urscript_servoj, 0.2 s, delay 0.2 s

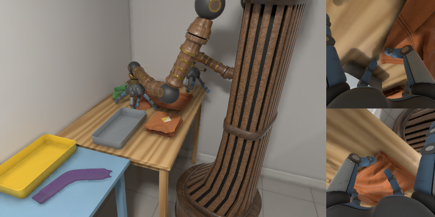R joints -1 -12 -2 120 0 -108 -97, 435 -220 869, 0 0 -100, -16 99 0, 40, tips 0 -30 179, 145 0 159, 0 30 179, -144 0 159. L joints 50 19 -70 91 18 -97 135, 605 194 819, 1 0 -100, 40 -92 1, 40, tips 0 30 179, 146 0 157, 0 -30 179, -146 0 157. Torso joints 529. Base. Camera -452 1206 1580, 55 -69 -47, -77 -63 2
servoj([-0.0196, -0.2076, -0.0312, 2.1020, -0.0047, -1.8925, -1.6872]) # right
rq_move(202) # right
set_thumb([0.000, -0.030, 0.179]) # right
set_index([0.145, 0.000, 0.159]) # right
set_middle([0.000, 0.030, 0.179]) # right
set_ring([-0.144, 0.000, 0.159]) # right
servoj([0.8652, 0.3264, -1.2182, 1.5921, 0.3089, -1.6938, 2.3612]) # left
rq_move(203) # left
set_thumb([0.000, 0.030, 0.179]) # left
set_index([0.146, 0.000, 0.157]) # left
set_middle([0.000, -0.030, 0.179]) # left
set_ring([-0.146, 0.000, 0.157]) # left
set_torso([0.529])
set_base([0.000, 0.000, 0.0000])

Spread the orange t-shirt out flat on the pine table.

servoj([-0.0313, -0.2063, -0.0508, 2.0844, -0.0087, -1.8767, -1.6574]) # right
rq_move(234) # right
set_thumb([0.000, -0.017, 0.179]) # right
set_index([0.146, 0.000, 0.157]) # right
set_middle([0.000, 0.018, 0.179]) # right
set_ring([-0.147, 0.000, 0.157]) # right
servoj([0.8604, 0.3289, -1.2185, 1.5850, 0.3068, -1.6921, 2.3650]) # left
rq_move(200) # left
set_thumb([0.000, 0.032, 0.181]) # left
set_ring([-0.147, 0.000, 0.157]) # left
set_base([0.000, 0.000, -0.0002])
